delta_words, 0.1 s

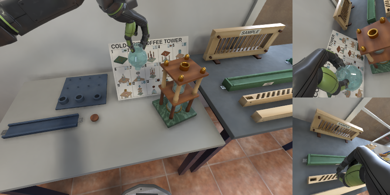R 491 210 410, 0 100 -1, 37 1 93, 0, tips 14 41 123, 18 52 126, 7 44 68, -10 41 61, -22 40 55. L -33 244 456, 0 100 0, -70 0 -71, 30, tips 16 -26 124, 23 -71 125, 6 -71 125, -10 -43 56, -22 -42 51. Base. Camera 1303, 0 75 66, 100 0 0

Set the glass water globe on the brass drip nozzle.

R right 0t501503499i501498499m500500500r500500500l500500500 L right 44 up 30 near 8 cw 2 close 15t502481494i499510498m500511497r500501500l501501501
